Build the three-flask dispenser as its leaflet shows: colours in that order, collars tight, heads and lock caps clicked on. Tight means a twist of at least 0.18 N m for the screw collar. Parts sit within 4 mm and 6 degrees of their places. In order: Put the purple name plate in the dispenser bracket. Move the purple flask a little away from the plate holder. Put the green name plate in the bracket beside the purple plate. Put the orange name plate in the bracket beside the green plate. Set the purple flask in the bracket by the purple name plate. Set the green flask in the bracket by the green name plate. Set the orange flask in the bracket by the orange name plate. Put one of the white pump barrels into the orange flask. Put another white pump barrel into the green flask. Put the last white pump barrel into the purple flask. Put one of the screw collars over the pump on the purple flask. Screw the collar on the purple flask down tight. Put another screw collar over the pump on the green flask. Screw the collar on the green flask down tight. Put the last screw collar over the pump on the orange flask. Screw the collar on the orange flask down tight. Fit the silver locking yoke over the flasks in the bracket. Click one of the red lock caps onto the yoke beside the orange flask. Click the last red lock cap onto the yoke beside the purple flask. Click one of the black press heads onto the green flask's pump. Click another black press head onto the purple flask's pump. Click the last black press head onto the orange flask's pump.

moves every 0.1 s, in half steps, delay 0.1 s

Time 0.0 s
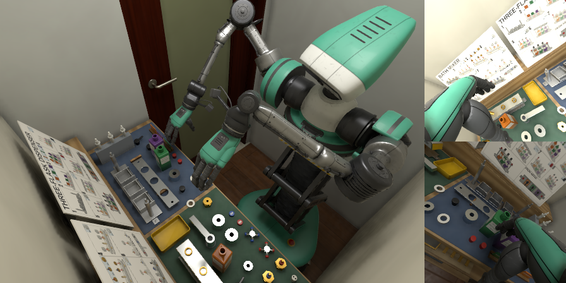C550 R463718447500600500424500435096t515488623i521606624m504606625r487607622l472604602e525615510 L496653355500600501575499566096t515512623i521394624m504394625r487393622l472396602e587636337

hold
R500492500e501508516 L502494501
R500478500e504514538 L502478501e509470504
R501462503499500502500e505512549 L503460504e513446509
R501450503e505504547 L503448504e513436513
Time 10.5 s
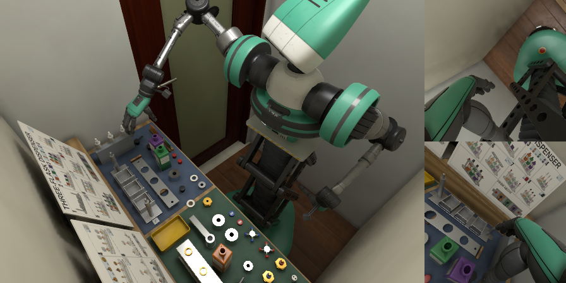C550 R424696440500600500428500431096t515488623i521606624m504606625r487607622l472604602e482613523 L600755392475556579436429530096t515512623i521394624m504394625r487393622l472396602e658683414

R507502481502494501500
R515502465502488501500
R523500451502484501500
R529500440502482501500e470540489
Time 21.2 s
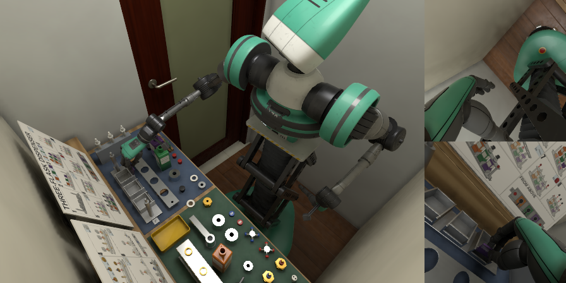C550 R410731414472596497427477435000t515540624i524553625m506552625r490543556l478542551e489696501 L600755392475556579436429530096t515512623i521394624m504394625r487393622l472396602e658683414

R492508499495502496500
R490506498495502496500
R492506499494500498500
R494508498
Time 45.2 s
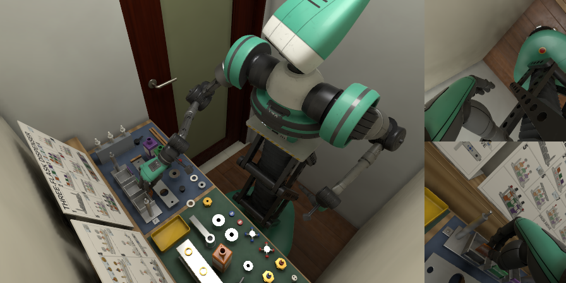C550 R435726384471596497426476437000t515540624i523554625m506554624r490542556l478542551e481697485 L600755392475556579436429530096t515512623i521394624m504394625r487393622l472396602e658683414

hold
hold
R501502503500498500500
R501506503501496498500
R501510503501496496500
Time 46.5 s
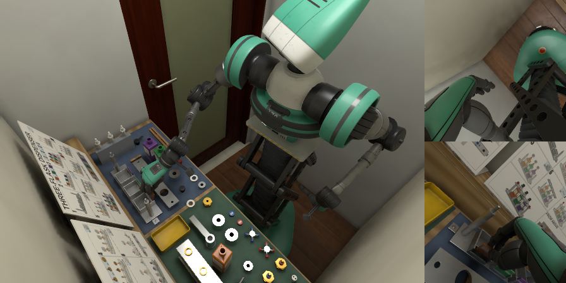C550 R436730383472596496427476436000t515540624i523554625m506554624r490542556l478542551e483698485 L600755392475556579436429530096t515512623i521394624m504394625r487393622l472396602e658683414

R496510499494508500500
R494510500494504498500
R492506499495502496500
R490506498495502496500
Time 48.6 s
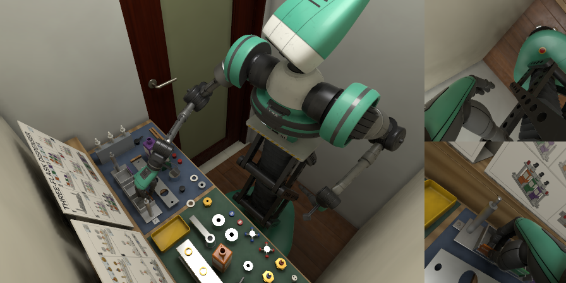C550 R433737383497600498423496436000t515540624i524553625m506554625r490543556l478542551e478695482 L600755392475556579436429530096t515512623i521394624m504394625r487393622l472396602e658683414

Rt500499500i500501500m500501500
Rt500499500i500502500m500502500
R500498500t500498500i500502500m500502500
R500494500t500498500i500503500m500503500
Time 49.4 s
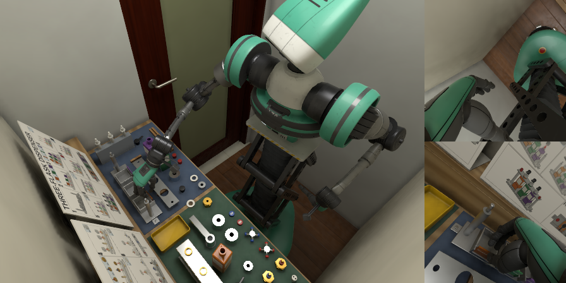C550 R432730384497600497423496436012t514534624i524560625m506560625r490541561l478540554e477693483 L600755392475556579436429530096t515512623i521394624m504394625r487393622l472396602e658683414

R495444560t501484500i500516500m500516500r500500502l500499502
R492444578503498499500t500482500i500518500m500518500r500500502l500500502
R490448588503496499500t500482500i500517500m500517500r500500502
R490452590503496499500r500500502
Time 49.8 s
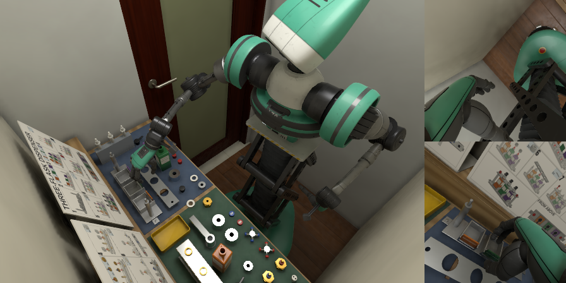C550 R430717402497600498424497435057t515511624i524583625m506583625r490541563l478540558e475685497 L600755392475556579436429530096t515512623i521394624m504394625r487393622l472396602e658683414

R489456592503496497500r500500502l500500502
R490460595r500500502
R490464595
R491470593503496499500r500499501l501499501e538460570
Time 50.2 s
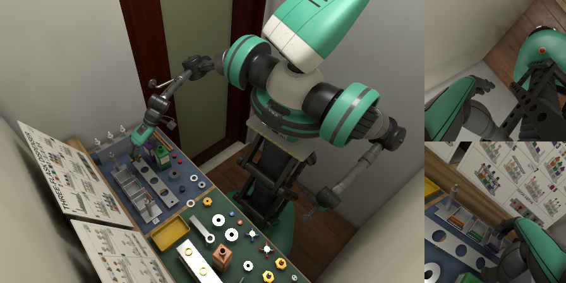C550 R428708423498600499425498434065t515507624i524586625m506586625r490541566l478540559e478671516 L600755392475556579436429530096t515512623i521394624m504394625r487393622l472396602e658683414

R491484593
R490500590503498497500
R491518565
R492530538
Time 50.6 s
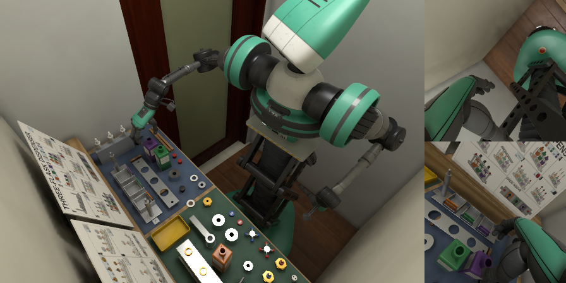C550 R427709438500600500426500432065t515507624i524586625m506586625r490540566l479539560e490674525 L601755392475556579436429530096t515512623i521394624m504394625r487393622l472396602e658683414

R496524516
R499510504500500500500
hold
hold
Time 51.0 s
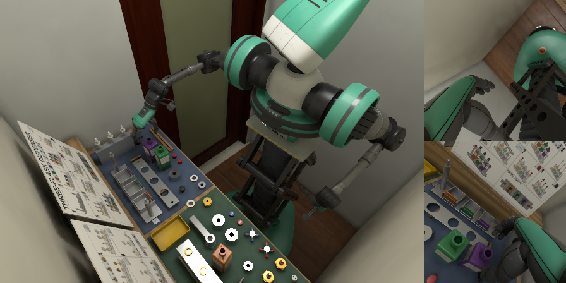C550 R427712439500600500426500432065t515507624i524586625m506586625r490540566l479539560e492675525 L600755392475556579436429530096t515512623i521394624m504394625r487393622l472396602e658683414

R500518500
R499538502
R499548502
R500548500t500503500i500497500m500497500
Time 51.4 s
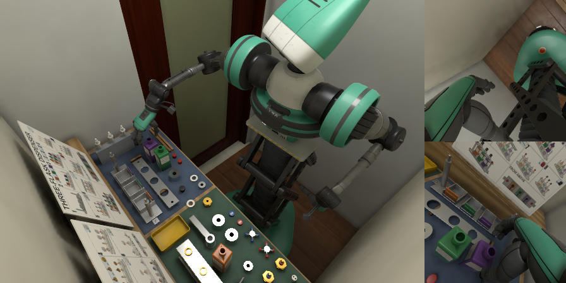C550 R427718440500600500427500432065t515507624i524586625m506586625r490540566l479539560e493677525 L600755392475556579436429530096t515512623i521394624m504394625r487393622l472396602e658683414

R500544500t500505500i500495500m500495500
R500536500t500505500i500495500
R500522500t500505500i500495500m500495500
Rt500504500i500495500m500495500
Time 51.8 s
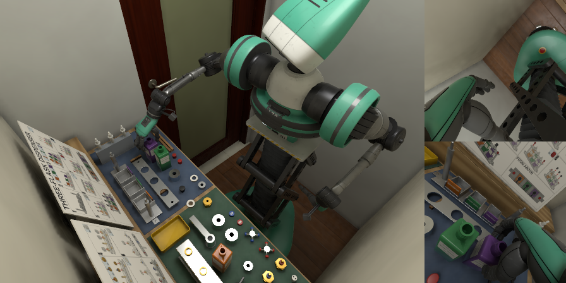C550 R427726440500600500427500432053t515513624i524580625m506580625r490540566l479539560e494679525 L600755392475556579436429530096t515512623i521394624m504394625r487393622l472396602e658683414

Rt500504500i500495500
Rt500504500i500495500m500496500
Rt500499500i500495500m500496500
Ri500501500m500496500
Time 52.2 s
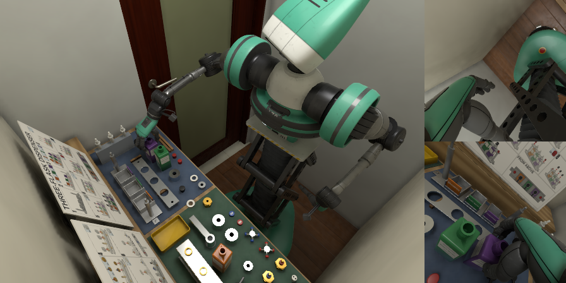C550 R427726440500600500427500432048t515514625i524576625m506577625r490540566l479539560e495679525 L600755392475556579436429530096t515512623i521394624m504394625r487393622l472396602e658683414

Rt500506500i499498500m500499500l500500499
Rt501516498i499495499m500497499r500500498l500500498
R500496500t501524496i499490498m500493498r500500497l501500497
R497478497i499489498m500491497r500500497
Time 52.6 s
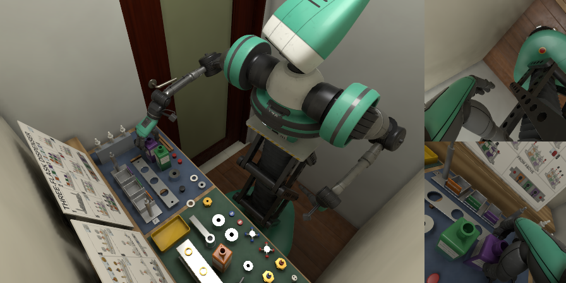C550 R427726440500600500427500432045t515516624i524576625m506576625r490540564l479539558e495679525 L600755392475556579436429530096t515512623i521394624m504394625r487393622l472396602e658683414

R493458491t501522496i499487498m500489497r500500497l501501497
R478446474r500500497e455472489
R463442456500502500500r500500497l500500498e430460476
R452448441r500500497l500500498e419458459
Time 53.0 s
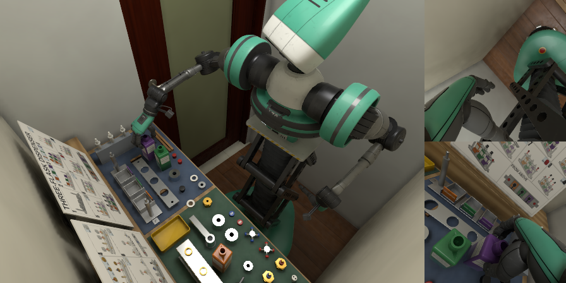C550 R421714433500600500426500433045t515516624i524575625m507576625r490540560l479539555e486673522 L601755392475556579436429530096t515512623i521394624m504394625r487393622l472396602e658683414

R446458435500504500500e424466448
R442470433500504500500t502523496r500501497l500501498e437490436
R444478434500504500500e452520422
R446488433499504502500
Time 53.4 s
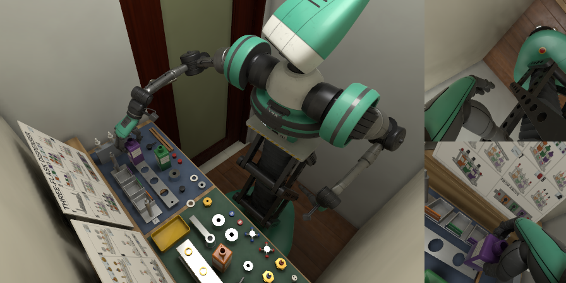C550 R410709421500600501424501435045t515516624i524575625m507576625r491540558l479540553e472671509 L600755392475556579436429530096t515512623i521394624m504394625r487393622l472396602e658683414

R446496433499504502500r499501499l500501499
R457508443
R472516460
R487516478r500501499l500501499
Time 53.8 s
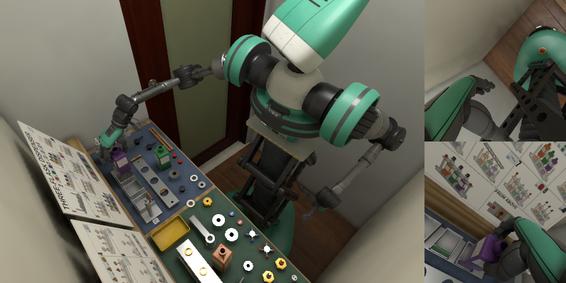C550 R401710409500600502423501436045t515516625i524575625m507576625r490541557l478541552e467677493 L600755392475556579436429530096t515512623i521394624m504394625r487393622l472396602e658683414

hold
hold
hold
R500512500498502499500t503523496r500501499
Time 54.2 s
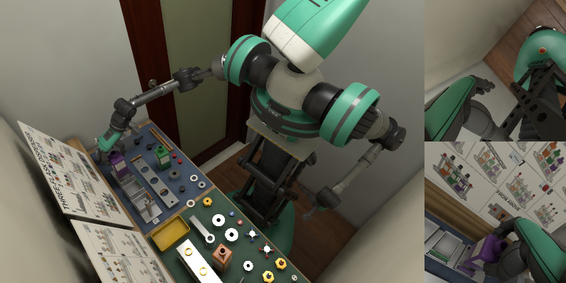C550 R400711408499600501423500436045t515516625i524575625m507576625r490542556l478542551e467677492 L600755392475556579436429530096t515512623i521394624m504394625r487393622l472396602e658683414

R500526500496504499500
R502528501
R502522501
R500522500
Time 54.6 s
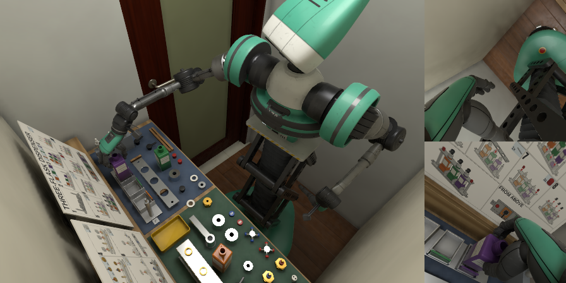C550 R400716408500600499422500437045t516516625i524575625m507576625r490543555l478542551e468679493 L600755392475556579436429530096t515512623i521394624m504394625r487393622l472396602e658683414

R500524500
R500526500
R500526500
R500520500
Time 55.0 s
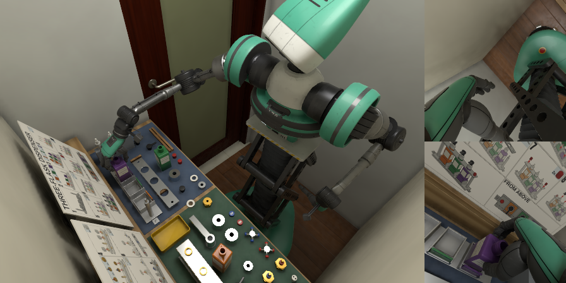C550 R400721408500600500422500437045t516516625i524575625m507576625r490543555l478542551e469681492 L600755392475556579436429530096t515512623i521394624m504394625r487393622l472396602e658683414

R500514500
R500508500
hold
hold
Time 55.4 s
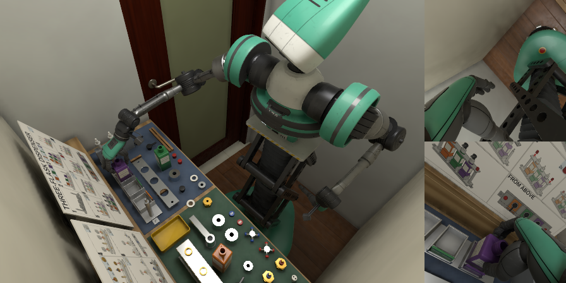C550 R400724408500600500422500437046t516515625i524576625m506576625r490543555l478542551e469681492 L600755392475556579436429530096t515512623i521394624m504394625r487393622l472396602e658683414

Rt501517497i499491498m499492498
Rt500506500i500497500m500497500
Rt500499500i500501500m500501500
Rt500499500i500501500m500501500
Rt500499500i500502500m500502500
R500494500t500498500i500502500m500502500
R500476500t500495500i500506500m500506500r500499502l500499501
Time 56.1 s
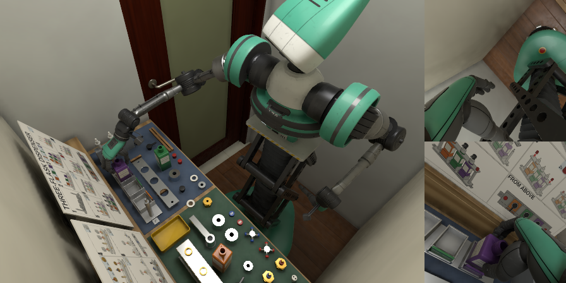C550 R400723408500600500422500437050t515513625i524578626m506578625r490543555l478542551e469681492 L600755392475556579436429530096t515512623i521394624m504394625r487393622l472396602e658683414

R500456500t500493500i500508500m500508500l500500503
R502444501t500495500m500506500r500500505l500499504
R506442502t500499500i500502500m500502500r500499504l501497504
R524450511500502500500t500499500i500502500m500502500r500499507l501498505
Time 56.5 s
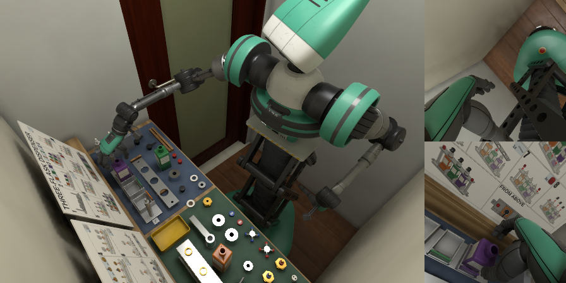C550 R401713409500600499422500437063t515507625i524585626m507585625r490542560l478540555e468678493 L600755392475556579436429530096t515512623i521394624m504394625r487393622l472396602e658683414

R548460525
R573474538500504500500r500499504
R589484546500506500500r500500502l500500502
R597496549503506499500
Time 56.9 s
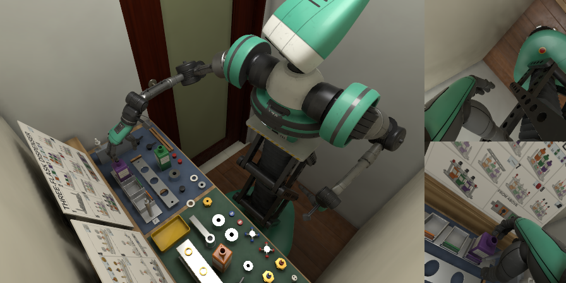C550 R417706417499600499420498440065t515507625i524587626m507587625r490540566l479539559e471673507 L600755392475556579436429530096t515512623i521394624m504394625r487393622l472396602e658683414

R599502548503504499500
R597510543501504498500
R590518540501504498500
R566524534
